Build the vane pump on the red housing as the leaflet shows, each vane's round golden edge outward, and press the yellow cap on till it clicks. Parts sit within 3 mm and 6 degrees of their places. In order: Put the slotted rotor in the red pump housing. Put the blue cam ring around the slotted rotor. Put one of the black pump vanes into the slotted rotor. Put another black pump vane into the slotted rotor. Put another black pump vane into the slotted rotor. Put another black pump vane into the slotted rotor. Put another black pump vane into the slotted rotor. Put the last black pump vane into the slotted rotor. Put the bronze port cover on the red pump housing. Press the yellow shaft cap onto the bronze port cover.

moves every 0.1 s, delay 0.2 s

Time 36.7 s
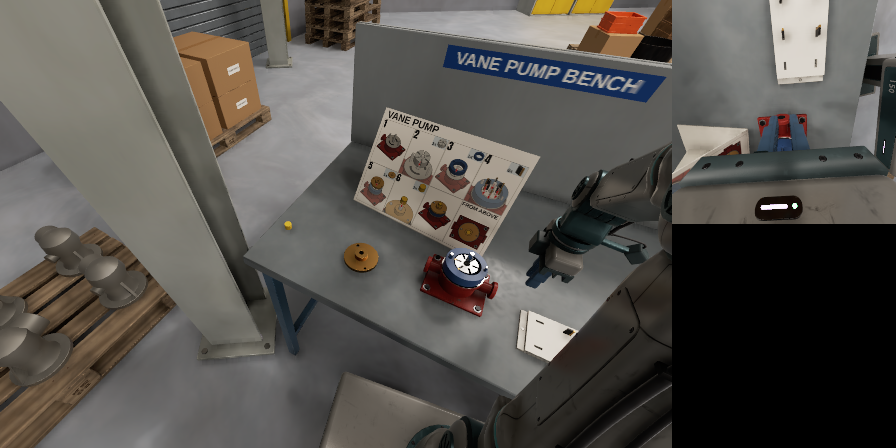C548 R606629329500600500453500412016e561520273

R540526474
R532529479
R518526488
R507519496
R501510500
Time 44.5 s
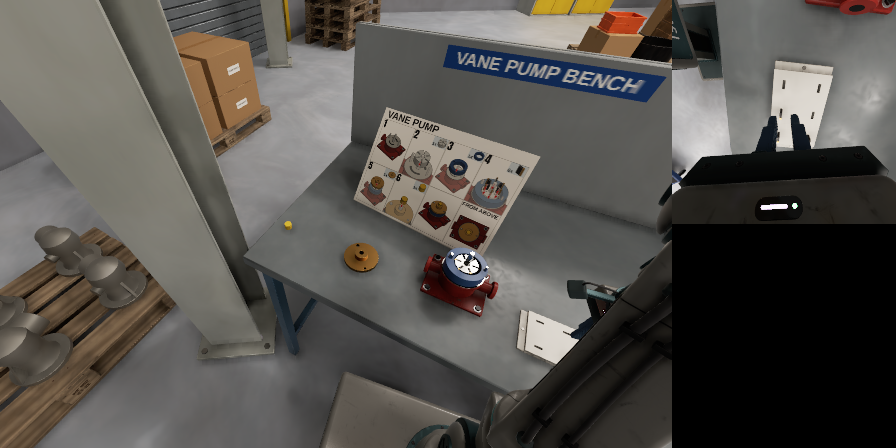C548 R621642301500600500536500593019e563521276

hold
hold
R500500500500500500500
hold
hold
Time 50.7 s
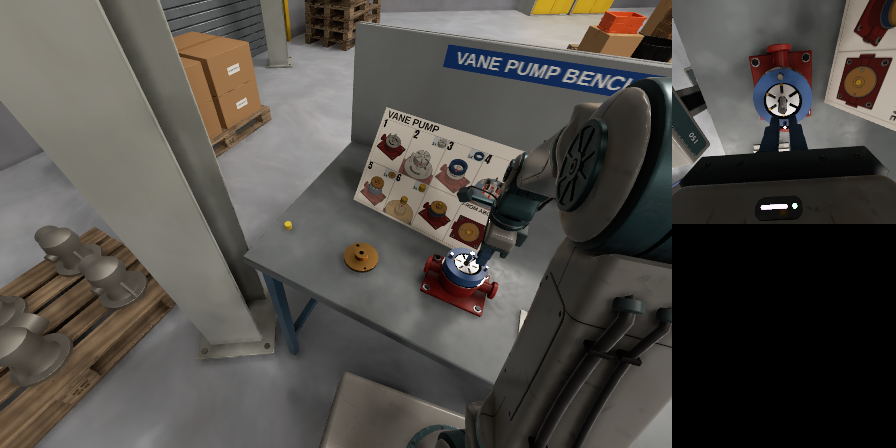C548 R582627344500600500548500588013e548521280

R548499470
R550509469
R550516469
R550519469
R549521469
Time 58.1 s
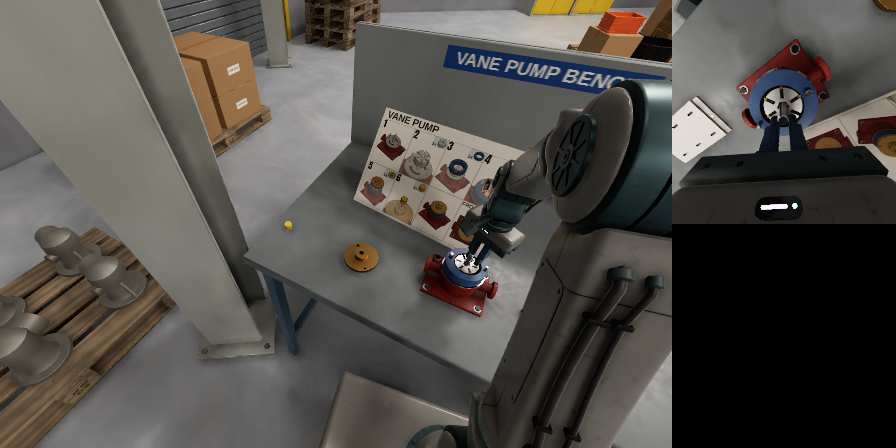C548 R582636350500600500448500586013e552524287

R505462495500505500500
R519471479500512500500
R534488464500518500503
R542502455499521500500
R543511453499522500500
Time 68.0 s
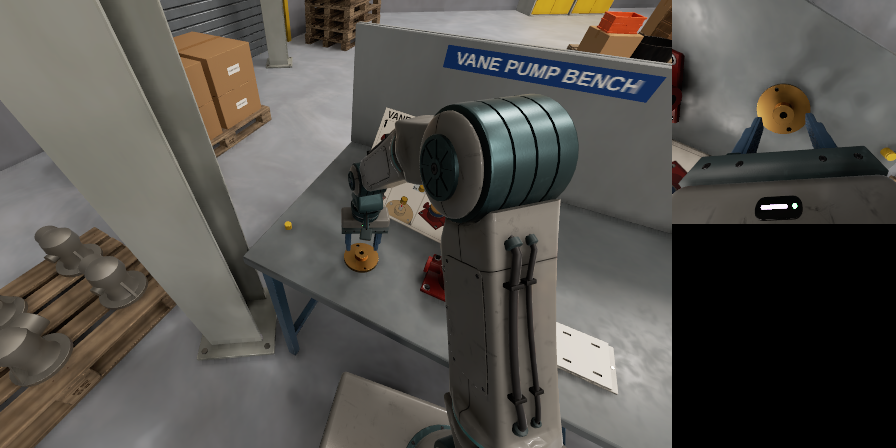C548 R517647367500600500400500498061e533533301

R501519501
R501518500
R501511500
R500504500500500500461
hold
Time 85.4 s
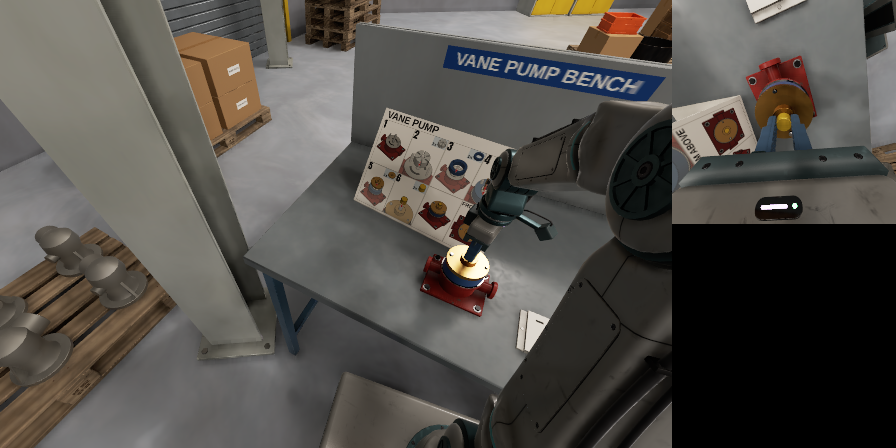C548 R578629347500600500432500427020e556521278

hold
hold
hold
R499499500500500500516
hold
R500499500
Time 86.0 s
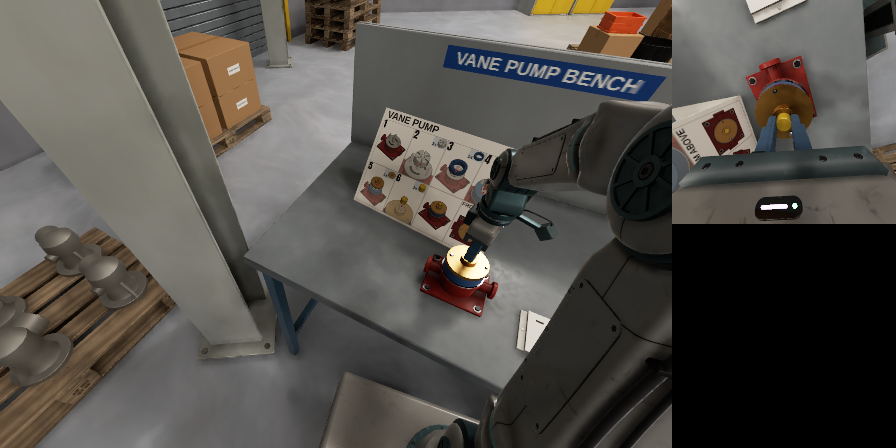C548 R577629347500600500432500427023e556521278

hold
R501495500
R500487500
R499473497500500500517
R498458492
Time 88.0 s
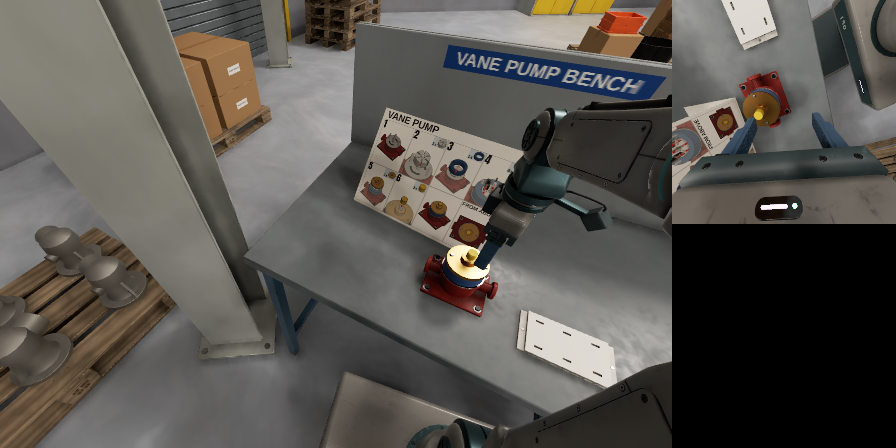C548 R572603330500600500432500427080e547516251

hold
hold
hold
hold
hold
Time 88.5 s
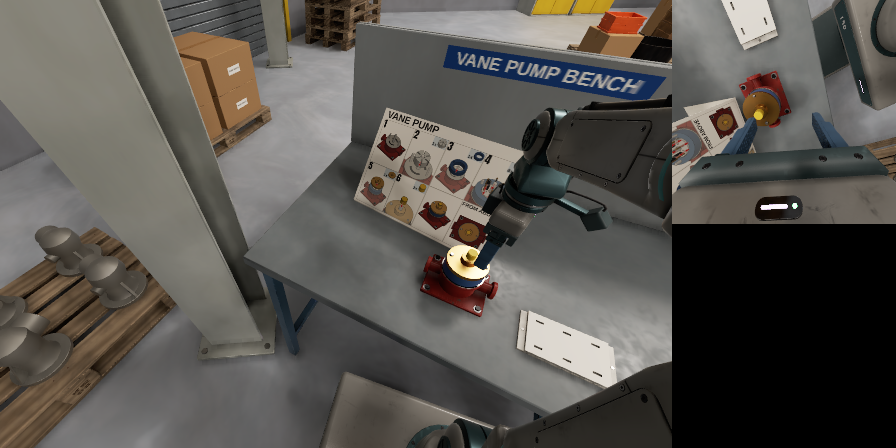C548 R572603330500600500432500427080e547516251

done
